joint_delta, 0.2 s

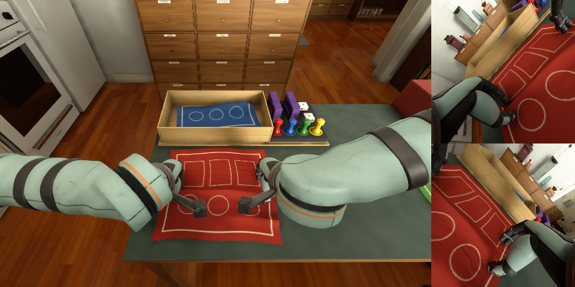R joints 129 59 -111 136 -152 82 -87, 482 -104 13, 1 0 -100, 100 0 1, 44, tips 12 12 104, 18 68 105, 3 70 105. L joints 85 53 -63 135 88 -125 137, 478 85 12, 1 0 -100, -100 0 -1, 19, tips 13 -24 104, 17 -54 105, 3 -57 105. Torso joints 94. Base. Head 0 28. Camera 262 0 404, 67 0 -74, 0 -100 0

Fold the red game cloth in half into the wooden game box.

R499500499500497500501484t500506500i500500500m500498500 L497499498499496501499519t499512502i501491501m500494502 B500500500
